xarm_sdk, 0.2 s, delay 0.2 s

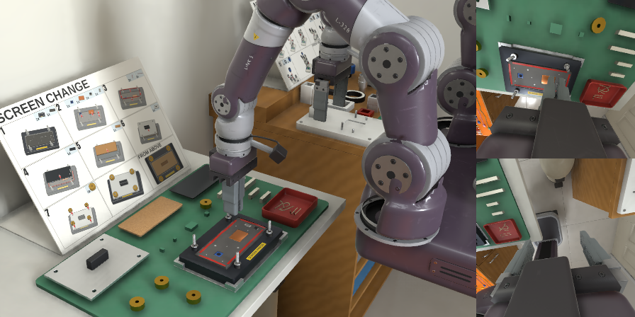R 345 -187 177, 0 0 -100, 0 -100 0, 94. L 380 167 86, 0 0 -100, 1 -100 0, 8. Base. Camera -127 947 682, 47 -75 -47, -84 -54 1
right.set_servo_cartesian([344.8, -187.4, 176.6, 180.0, 0.1, 0.0])
right.set_gripper_position(850)
left.set_servo_cartesian([380.3, 166.7, 86.5, -179.9, -0.2, 0.4])
left.set_gripper_position(72)
base.move(0.0, 0.0, 0.0)

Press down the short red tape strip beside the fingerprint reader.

right.set_servo_cartesian([345.3, -187.2, 176.6, 179.9, 0.1, 0.0])
left.set_servo_cartesian([380.6, 176.0, 79.4, -179.9, 0.0, 0.4])
left.set_gripper_position(81)
